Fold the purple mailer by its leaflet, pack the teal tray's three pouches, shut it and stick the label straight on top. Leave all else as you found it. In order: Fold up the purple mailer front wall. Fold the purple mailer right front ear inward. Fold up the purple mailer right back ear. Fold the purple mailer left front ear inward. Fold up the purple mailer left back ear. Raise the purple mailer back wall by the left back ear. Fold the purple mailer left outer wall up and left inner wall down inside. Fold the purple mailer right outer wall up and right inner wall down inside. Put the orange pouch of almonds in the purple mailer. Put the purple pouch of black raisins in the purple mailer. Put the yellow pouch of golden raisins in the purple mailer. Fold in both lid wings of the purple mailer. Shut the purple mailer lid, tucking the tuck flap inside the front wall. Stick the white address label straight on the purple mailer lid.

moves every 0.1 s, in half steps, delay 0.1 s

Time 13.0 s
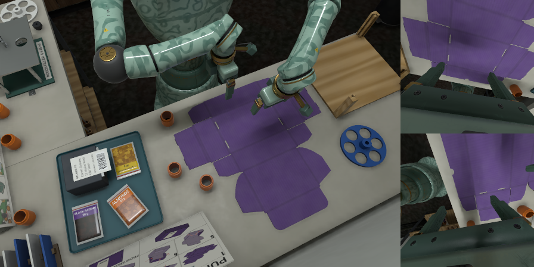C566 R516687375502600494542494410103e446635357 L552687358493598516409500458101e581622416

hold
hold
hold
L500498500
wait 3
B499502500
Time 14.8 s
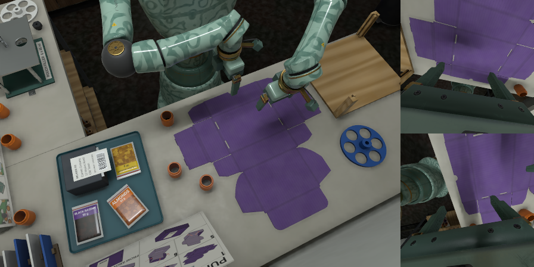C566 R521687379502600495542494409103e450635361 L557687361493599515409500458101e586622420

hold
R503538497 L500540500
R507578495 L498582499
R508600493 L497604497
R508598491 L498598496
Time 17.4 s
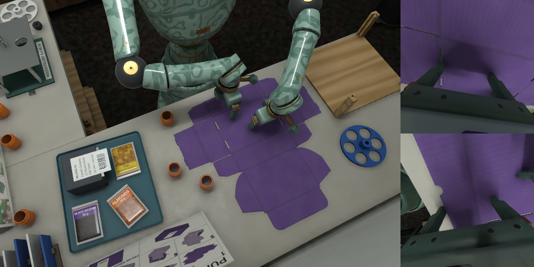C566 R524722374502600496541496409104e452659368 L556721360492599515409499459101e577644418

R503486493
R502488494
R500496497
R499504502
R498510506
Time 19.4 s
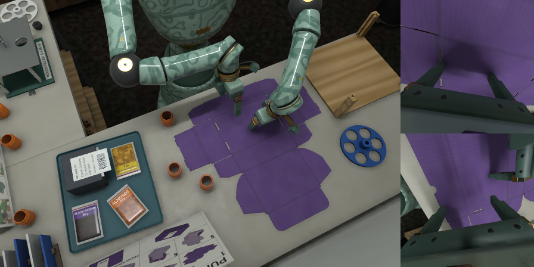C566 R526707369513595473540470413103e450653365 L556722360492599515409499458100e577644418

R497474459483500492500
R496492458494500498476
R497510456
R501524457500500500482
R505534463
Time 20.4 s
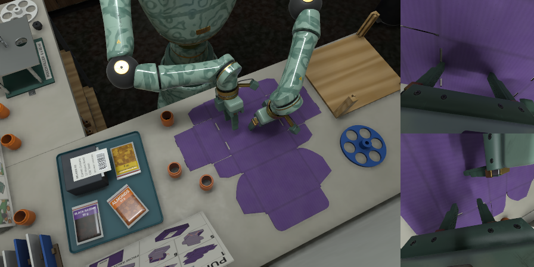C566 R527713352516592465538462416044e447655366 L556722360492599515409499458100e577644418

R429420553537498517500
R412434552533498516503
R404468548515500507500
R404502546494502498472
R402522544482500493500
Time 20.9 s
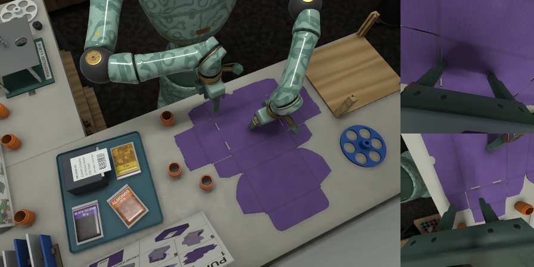C566 R507698365507599485541484410054e434644362 L556722360492599515409499458100e577644418

R410522541482500493500
R443514526488500496500
R478506511
hold
hold
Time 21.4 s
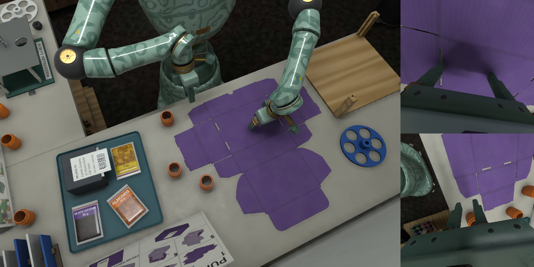C566 R491702372512596474540472413026e416646366 L556722360492599515409499458100e577644418

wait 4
R501502496
hold
hold
hold
R545508505509500505528
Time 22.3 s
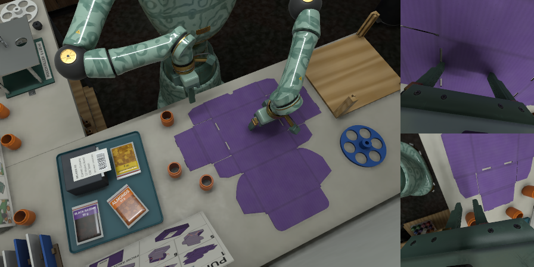C566 R492702371511596475540472413026e416646366 L556722360492599515409499458100e577644418

R588514512518500507540
R611516515521500509540
R608516516521500509538
R597522514519498508500e606520503
R584532511516498505500e585530512
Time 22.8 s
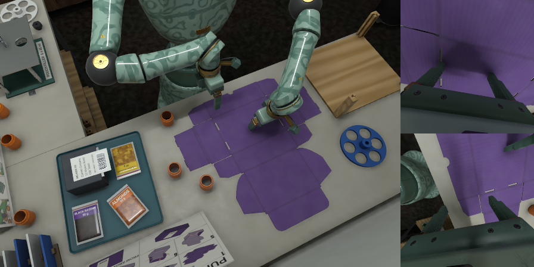C566 R512705375505599488541487410104e439648363 L556722360492599515409499458100e577644418

R553558502
R523580493503500500500
R503568493
R501542496
R500522497
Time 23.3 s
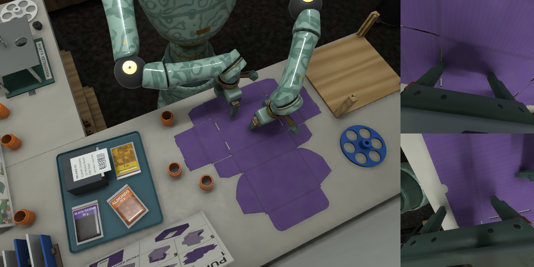C566 R523720375502600495542495409104e451659367 L556722360492599515409499458100e577644418

R498514499
hold
hold
R502506491
R505504484
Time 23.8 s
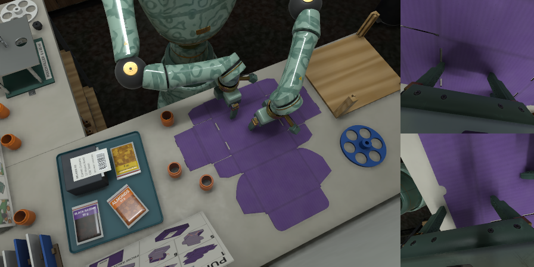C566 R523722375502600496542496409104e451659368 L556722360492599515409499458100e577644418

R508502481
R507502482
R506502487
R506500487
R504496485
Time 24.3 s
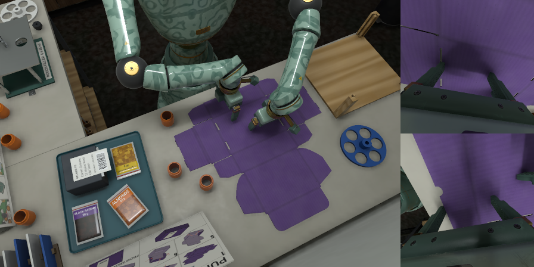C566 R524722373502600497543496410105e452659368 L556722360492599514409499458100e577644418

R504492488 L499520507
R503488490
R503486490
R501494496
R499504502
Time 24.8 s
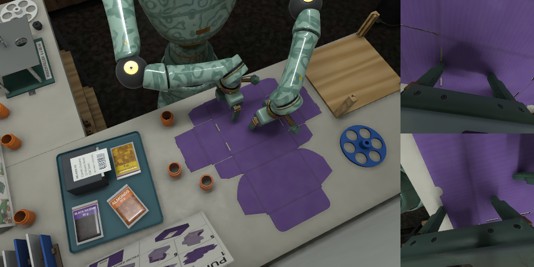C566 R525720373502600496543496410105e452658367 L556722359492599514409499458100e577644418

R497512503
R497514503
R500510497
R505504491
R504502488
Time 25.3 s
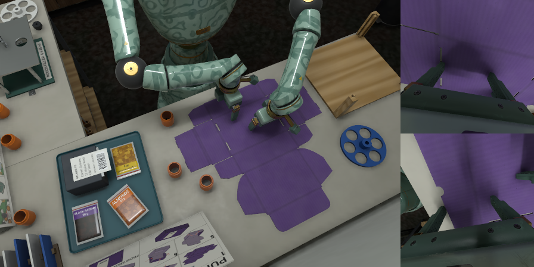C566 R524722373502600496542495409104e452659368 L556722359492599514409499458100e577644418

R504498488
R504492488
R504484488
R504480488494500498500
R506476487491502495500
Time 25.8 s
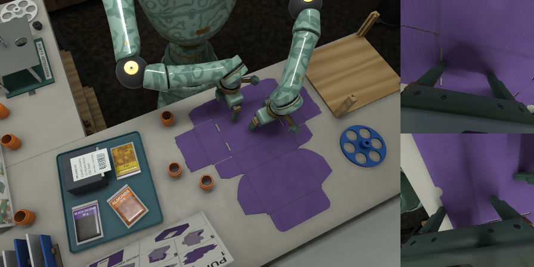C566 R525720373502600496542496410105e452658367 L556722359492599514409499458100e577644418

R505468484483502492500
R509460479478502490500
R511454473472500487500
R514448467470502486500
R511448460467502484500
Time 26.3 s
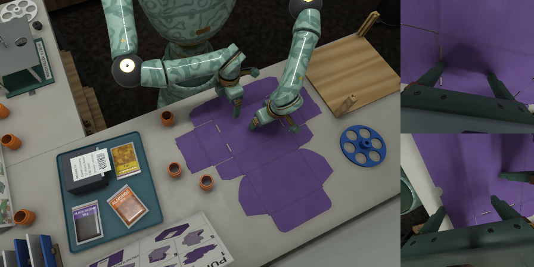C566 R525712370508598483542481411105e451654365 L556721359492599514409499458100e577644418

R508456452469502485491
R499476450479502491500
R495490449488502496472
R496508451496500499500
R501520452497500500481
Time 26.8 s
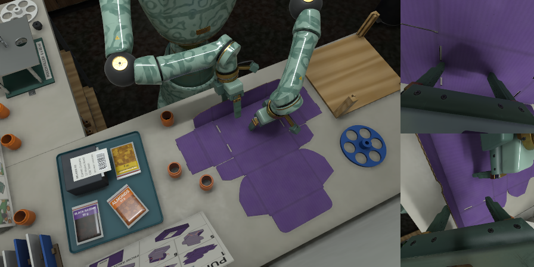C566 R526703361517592464538460417075e447650364 L556722359492599514409499458101e577644418

R504534457
R509538464498500499488
R510542469
R505534478502500501500
R481492511515500510500
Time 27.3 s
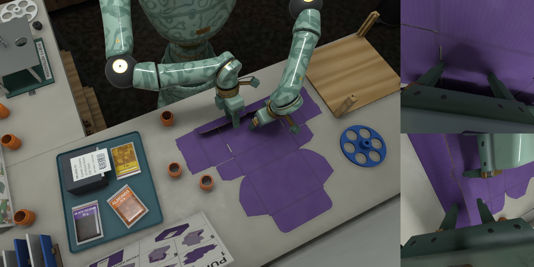C566 R528710351518591464538460417044e447654365 L556722359492599514409499458101e577644418

R453452536530500517507
R428426547537500517500
R410432551534500515504
R404468548513500506500
R404502546491500498472
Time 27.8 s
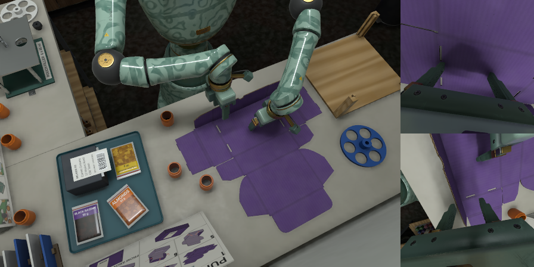C566 R515699360507599486541484410054e439645362 L556722359492599514409499458100e577644418

R402522544482500493500
R408524541482500493500
R442514527488500496500
R478504511
hold
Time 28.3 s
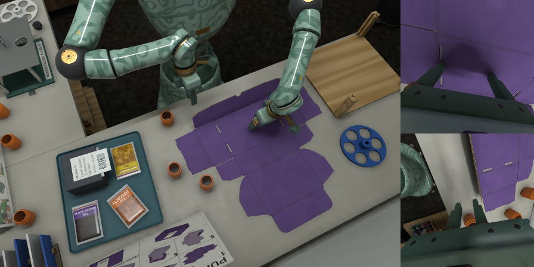C566 R492702370512596475540472413026e416646366 L556722359492599514409499458101e577644418

hold
hold
hold
R499524486488498496496
R497548472478496490490
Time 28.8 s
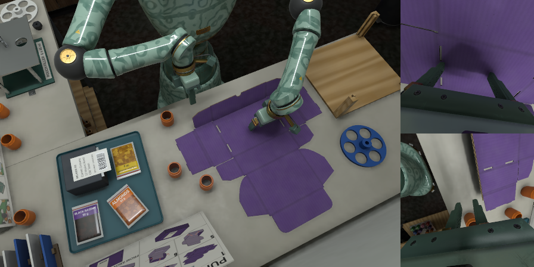C566 R492702370512596474540471413026e416646366 L556722359492599514409499458101e577644418

R504574460480496489500
R515584450492498494514
R525564440515494497500
R530532437535492495534
R538508453544492490500
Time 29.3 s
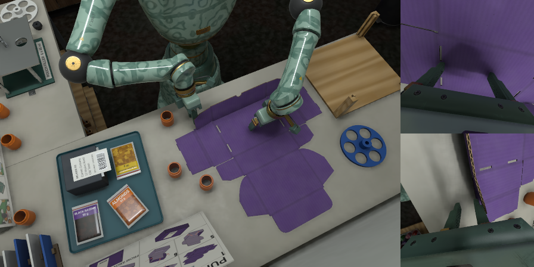C566 R495719358519594472542467416045e414655370 L556722359492599514409499458101e577644418

R543502476544494490520
R549496496539496493500
R554494510531498500500
R556494517518500509500
R557496518506500518492
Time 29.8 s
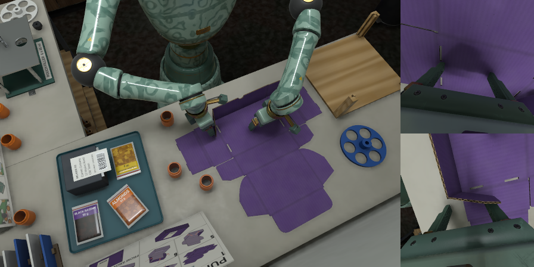C566 R507719355523597507544496410076e423653366 L556722359492599514409499458101e577644418

R558500521497500523500
R554502523490500525476
R550500527488500521500 L497520507504502498503
R544500528491500518468 L495520506504502498503
R530500520494502511500 L496520505504500498500
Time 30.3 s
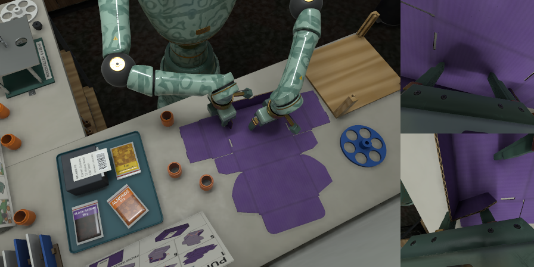C566 R520719362501600502545501411017e449650364 L556721359492599514409499458102e578644418

R519500508497502503483
R512500502
R510498498498500499528
R514488489
R515476479500498500518
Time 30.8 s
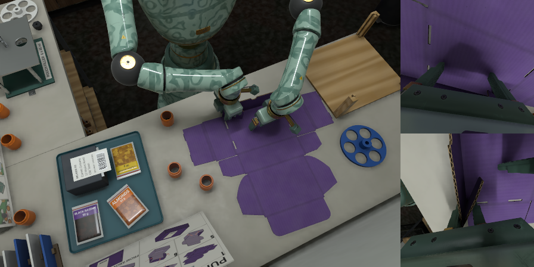C566 R523718363500600500544500410034e452650364 L556722359492599514409499458102e578644418

R509454479
R501438486500500500505
R499428492
R498434493
R499458494
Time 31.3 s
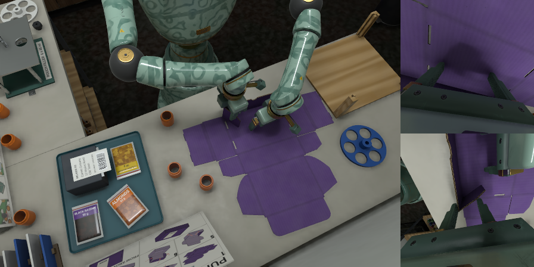C566 R524704360500600500544500410044e453643363 L556722359492599514409499458102e577644418

hold
hold
hold
hold
hold
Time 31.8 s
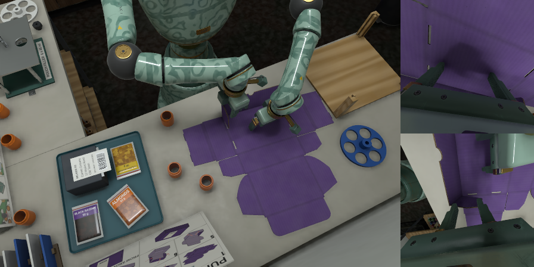C566 R524700360500600500544500410044e453639362 L556722359492599514409499458102e577644418

hold
hold
R487496462501540498515
R475492426501582498531
R469488405504602498500
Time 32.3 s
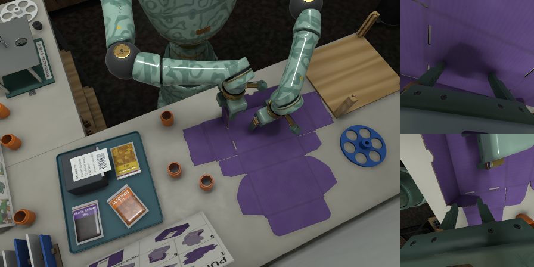C566 R522700352501600501518501402074e450637361 L556722359492599514409499458102e577644418

R473492406504604498513
R491510403504602498500
R508528401504598501510
R521540414504584498500
R526542426501568498500
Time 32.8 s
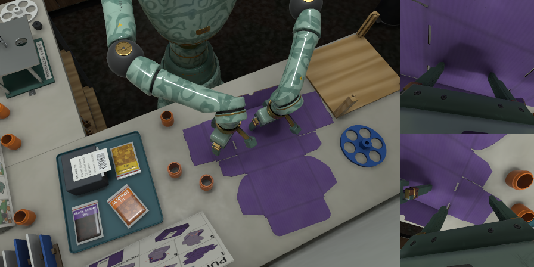C566 R520702330504600503440505420097e453637362 L556722359492599514409499458102e577644418

R527546432500560497507
R527562445491550492500e567528529
R526584459480538486500e526536519
R516576474479522488500
R508552491488508493500
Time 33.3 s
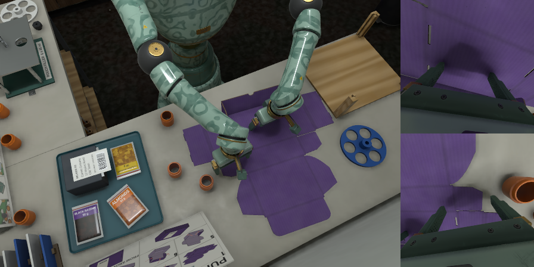C566 R526717316511599493411507455104e470644368 L556722359492599514409499458102e577644418

R504526498
R503524500
hold
hold
hold
